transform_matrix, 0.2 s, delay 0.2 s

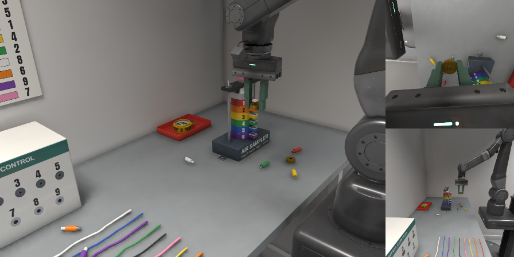R 376 -45 1030, 1 0 -100, 99 17 1, 26. Base. Camera -73 635 1323, 65 -65 -40, -72 -69 -5
matrix: -0.167 0.986 0.007 0.376 0.986 0.167 0.001 -0.045 0.000 0.007 -1.000 1.030; gripper: 0.026
base: 0.000 0.000 0.000

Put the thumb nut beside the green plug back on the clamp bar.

matrix: -0.700 0.714 -0.001 0.441 0.714 0.700 0.001 -0.081 0.002 0.000 -1.000 1.093; gripper: 0.000
